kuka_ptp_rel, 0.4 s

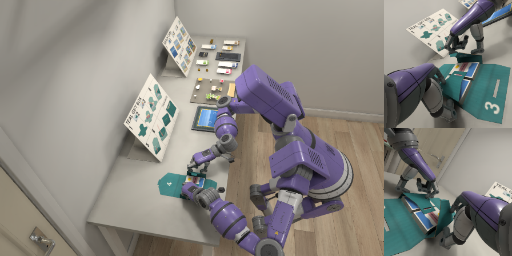R joints 94 33 -86 131 3 -79 80, 481 31 33, 38 19 -90, 86 29 42, 24, tips 16 19 106, 17 73 107, 7 43 73, -10 40 65. L joints 71 63 -47 121 67 -49 3, 495 157 14, 13 -13 -98, -69 70 -18, 28, tips 16 -17 106, 16 -77 108, 7 -43 75, -10 -40 66. Torso joints 315. Base. Camera 398 848 1163, 8 -70 -71, -100 -6 -4

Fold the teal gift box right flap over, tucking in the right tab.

R: PTP_REL {A1 5.09, A2 3.78, A3 -1.83, A4 -4.45, A5 12.45, A6 17.48, A7 -12.14}
R: GRIP(28.6)
R: SET_index({index_x -0.5, index_y 1.3, index_z 0.4})
L: GRIP(27.7)
L: SET_thumb({thumb_x -0.1, thumb_y -1.3, thumb_z 0.3})
L: SET_index({index_x -0.1, index_y 1.2, index_z -0.1})
